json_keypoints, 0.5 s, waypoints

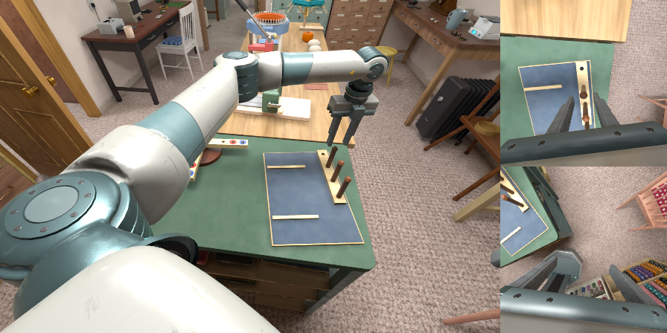R 467 -234 296, 0 0 -100, 0 -100 0, 128. L 735 196 153, 0 0 -100, 72 -70 0, 46. Base. Head 41 48. Camera 116 52 645, 50 45 -74, 66 -75 0
{"right": {"points": [466.9, -234.6, 415.8, 466.6, -160.5, 295.9, 466.7, -308.5, 295.7]}, "left": {"points": [734.8, 196.0, 273.5, 758.7, 173.3, 153.4, 711.1, 219.5, 153.5]}, "base": [0.0, 0.0, 0.000], "head": [0.722, 0.832]}

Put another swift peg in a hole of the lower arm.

{"right": {"points": [466.7, -234.5, 415.8, 466.6, -160.4, 295.9, 466.6, -308.4, 295.8]}, "left": {"points": [734.9, 196.5, 226.4, 759.0, 173.4, 106.4, 710.9, 220.1, 106.4]}}
